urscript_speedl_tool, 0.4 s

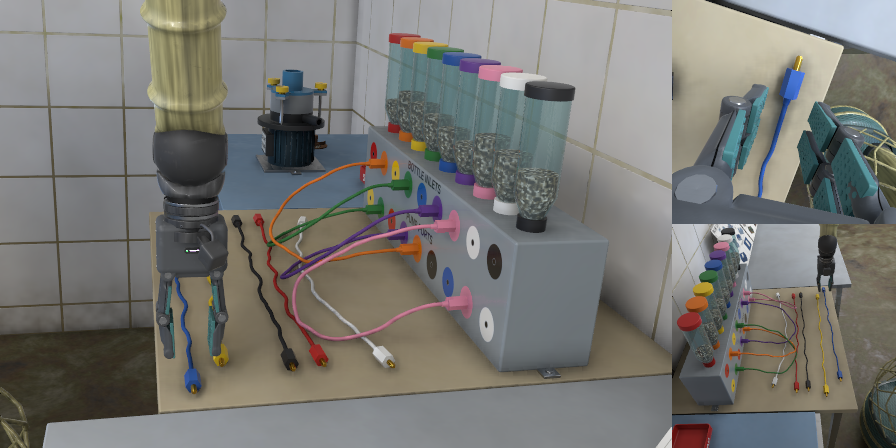R -152 450 882, 1 100 -5, -98 0 -22, 41. Base. Camera 503, 2 32 95, 100 -5 0

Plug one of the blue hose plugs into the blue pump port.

speedl(in_tool([-0.002, 0.003, 0.065, 0.00, 0.00, -0.02]), a=5)
rq_move(191)
set_base([0.000, 0.000, 0.000])
